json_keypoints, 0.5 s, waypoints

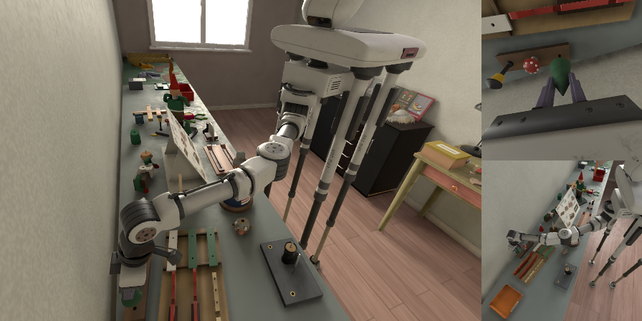R 961 164 129, 22 -10 -97, 37 93 -1, 27. Base. Camera 989 536 716, -56 -62 -55, -78 62 9
{"arm": {"points": [935.0, 176.2, 245.3, 952.6, 142.4, 129.1, 970.3, 186.4, 128.6]}, "base": [0.0, 0.0, 0.000]}

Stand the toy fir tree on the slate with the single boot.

{"arm": {"points": [864.9, 219.7, 315.3, 883.0, 187.5, 199.1, 899.5, 227.4, 198.6]}, "base": [0.3, -0.1, 0.000]}
